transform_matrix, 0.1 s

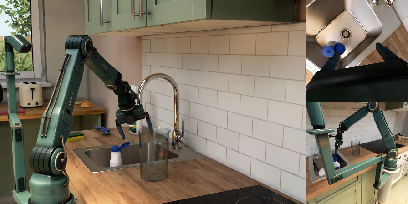R 462 259 1027, 40 12 -91, 75 -61 25, 110. Camera -323 -1019 1379, 55 82 -14, 83 -56 0
matrix: 0.522 0.754 0.398 0.462 0.788 -0.605 0.115 0.259 0.328 0.254 -0.910 1.027; gripper: 0.110

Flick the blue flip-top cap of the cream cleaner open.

matrix: 0.523 0.753 0.399 0.444 0.787 -0.607 0.113 0.252 0.327 0.255 -0.910 1.060
